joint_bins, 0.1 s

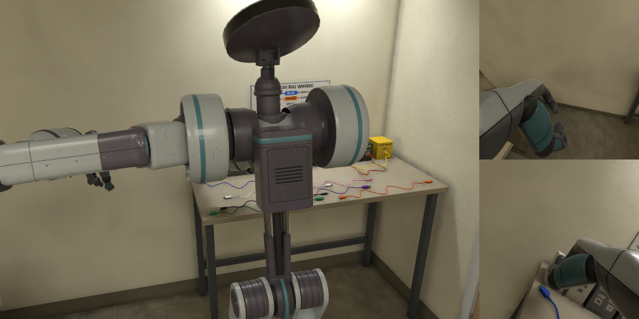R joints 85 13 -112 83 -2 -70 112, 821 110 69, 58 0 -81, 81 -1 58, 0, tips 50 78 107, 24 86 159, 8 59 112. L joints 89 108 -96 136 45 -55 88, 428 517 216, 16 -20 -97, -78 -63 0, 11, tips 24 -36 134, 26 -81 135, 8 -54 93. Torso joints 558. Base. Camera -951 306 817, 91 -21 -36, -23 -97 -2

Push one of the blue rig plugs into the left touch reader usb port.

128 128 128 130 128 127 128 0 128 128 128 127 128 128 128 128 127 128 129 128 129 128 129 128 24 128 128 128 128 128 128 128 128 128 128 128 128 128
